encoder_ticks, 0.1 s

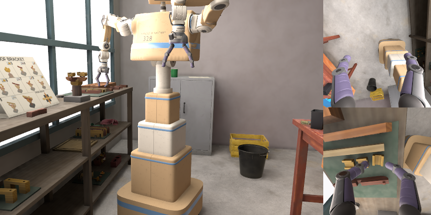R joints 52 127 -141 109 -3 0 -35, -115 -596 889, 1 -8 -100, -11 99 -8, 40, tips 0 -29 146, 0 28 146. L joints 110 34 -106 96 -84 15 -119, 410 273 1066, 0 0 -100, 0 -100 0, 126, tips 0 75 146, 0 -74 147. Torso joints 592. Base. Camera 1616 779 1078, -89 -43 -17, -44 90 1
2636,3497,444,3283,2013,2048,1649,40,0,-29,146,0,28,146,3295,2435,847,3137,1095,2223,688,126,0,75,146,0,-74,147,592,0,0,2048

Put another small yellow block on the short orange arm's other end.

2651,3488,429,3274,2017,2045,1648,40,0,-29,146,0,28,146,3296,2435,847,3138,1095,2223,689,126,0,75,146,0,-74,147,592,0,0,2048
